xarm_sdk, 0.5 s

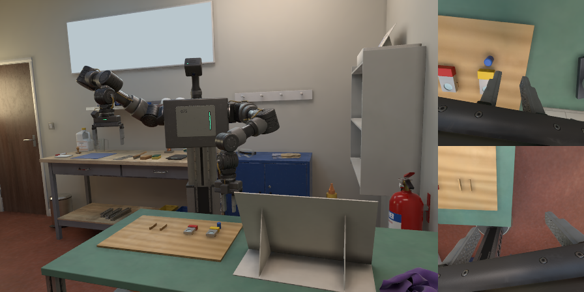R 455 -365 390, 0 0 -100, 0 -100 0, 110. L 571 176 103, 0 0 -100, 39 92 0, 32. Base. Camera 1904 210 557, -99 -5 -14, -4 100 -4
right.set_servo_cartesian([454.5, -365.2, 390.5, -180.0, 0.0, 0.0])
right.set_gripper_position(850)
left.set_servo_cartesian([571.2, 175.8, 103.1, 179.8, 0.2, 156.8])
left.set_gripper_position(249)
base.move(0.0, 0.0, 0.0)

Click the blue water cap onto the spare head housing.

right.set_servo_cartesian([454.7, -365.1, 390.4, -180.0, 0.0, 0.0])
left.set_servo_cartesian([554.4, 139.5, 59.2, 180.1, 0.0, 160.4])
